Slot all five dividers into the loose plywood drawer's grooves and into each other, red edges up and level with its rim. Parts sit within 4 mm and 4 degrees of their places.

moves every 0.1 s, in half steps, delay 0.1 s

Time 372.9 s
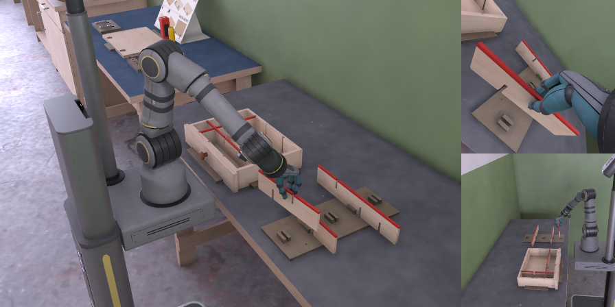C532 R533694517500600499583500555001t512532605i520545606m506546605e457605533

R532494651502450501500
R522498649502452501500
R513500634500456500500
R506500606500464500500
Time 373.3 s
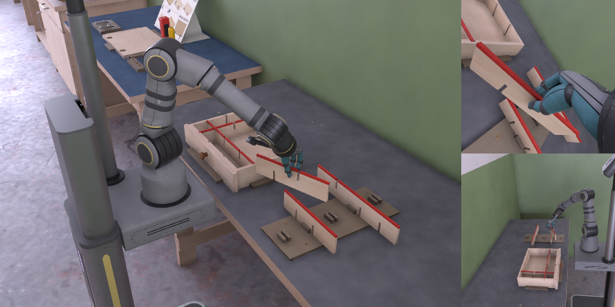C532 R538693543500600500563500578001t512532605i520545606m506546605e459605536

R503500574500474500500
R502498545
R501498522
Rt503511496i499494498m499495497
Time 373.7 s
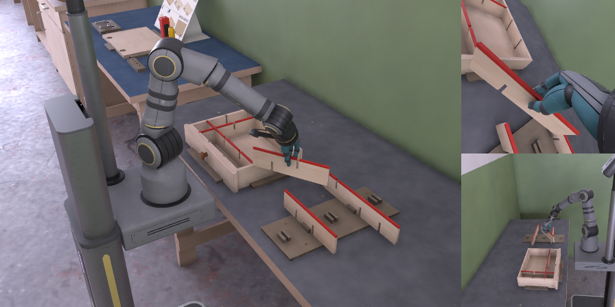C532 R538693553500600499554501584001t512532605i520545606m506546605e460606536

hold
hold
R498500510501496498500
R495500524501490498500
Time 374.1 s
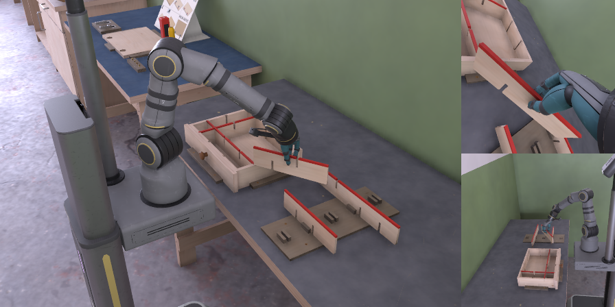C532 R538693553500600500554500584002t513532604i521546606m505546605e460606536

R487500551500482500500
R482500578500474500500
R472500610500462500500
R461498634500454500500
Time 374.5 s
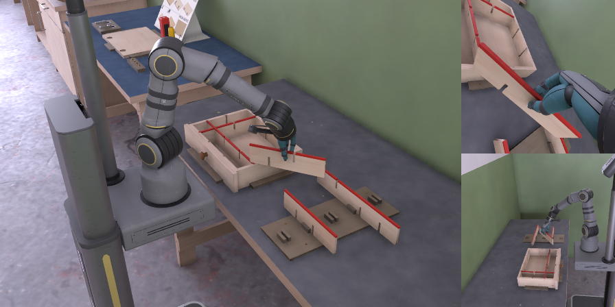C532 R536693562501600500545500589002t513532604i521546606m505546605e460606537

R451498651500448500500
R444498657500444500500
R436500658503444499500
R430500657503442499500e537510506
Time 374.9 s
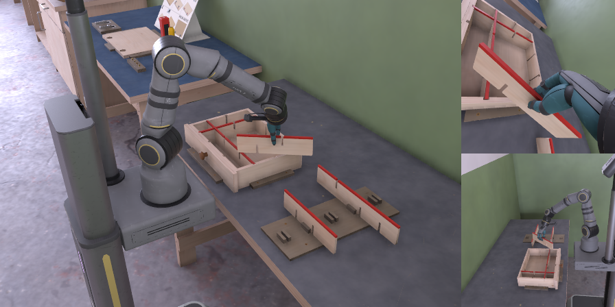C532 R528693586501600499517501599002t513532604i521546606m505546605e462606540

R423498654503442499500
R420498650502444501500
R417502642502446501500
R418506632502448501500
